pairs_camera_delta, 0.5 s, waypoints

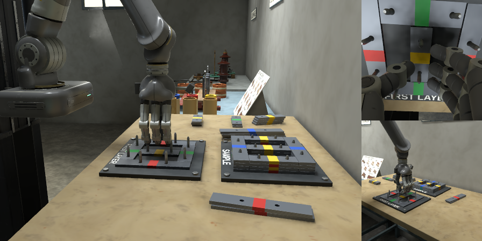R -62 42 932, 1 97 23, -12 23 -97, 21, tips 0 -23 176, 30 21 178, 0 21 178, -30 21 178. Base. Camera 334, -1 -97 -24

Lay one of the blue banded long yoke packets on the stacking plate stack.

position x=+50 y=-27 z=+24 rotation rx=+0.0 ry=+0.4 rz=+0.2 grip=+1 thumb thumb_x=+0 thumb_y=-1 thumb_z=+0 index index_x=+0 index_y=+0 index_z=+0 middle middle_x=+0 middle_y=+0 middle_z=+0 ring ring_x=+0 ring_y=+0 ring_z=+0 | base forward=+0 left=+0 turn_left=+0.0
